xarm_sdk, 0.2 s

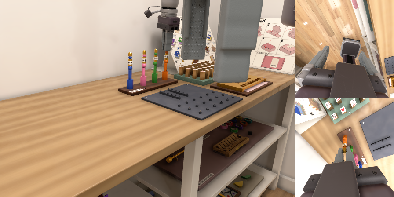R 329 -619 145, 1 -5 -100, -32 94 -5, 12. L 470 197 254, 0 0 -100, 0 -100 0, 94. Base. Camera 576 457 303, -15 -93 -33, -99 15 3
right.set_servo_cartesian([329.3, -618.9, 144.6, -177.0, -0.2, -161.1])
right.set_gripper_position(105)
left.set_servo_cartesian([470.2, 196.6, 254.2, -179.9, 0.1, 0.0])
left.set_gripper_position(850)
base.move(0.0, 0.0, 0.0)

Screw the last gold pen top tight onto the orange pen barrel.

right.set_servo_cartesian([327.2, -617.1, 144.2, -177.9, 0.4, -183.6])
right.set_gripper_position(0)
left.set_servo_cartesian([469.8, 197.2, 254.2, -180.0, 0.1, 0.0])
base.move(-0.1, 0.1, 0.0)
